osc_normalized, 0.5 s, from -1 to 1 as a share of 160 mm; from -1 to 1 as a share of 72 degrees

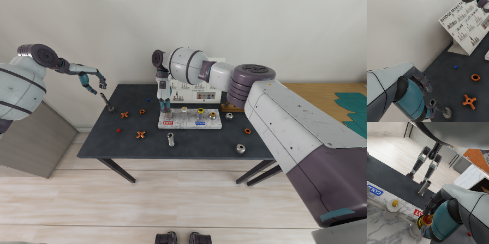R 721 105 893, -1 0 -100, -100 7 1, 25, tips 22 35 153, 34 80 155, 9 79 155. L 784 502 975, 0 0 -100, -93 36 0, 34, tips 21 -31 153, 34 -85 155, 9 -85 154. Base. Head 1 52. Camera 203 1 1408, 62 1 -78, 2 -100 0

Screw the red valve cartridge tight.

[0.000, -0.004, -0.002, 0.000, -0.007, -0.236, 0.91, 0.025, 0.192, -0.066, -0.013, -0.093, -0.032, -0.010, -0.088, -0.042, 0.000, 0.000, 0.000, 0.000, 0.000, 0.000, 0.43, 0.000, 0.000, 0.000, 0.000, 0.000, 0.000, 0.000, 0.000, 0.000, 0.000, 0.000, 0.000, 0.000, 0.000]
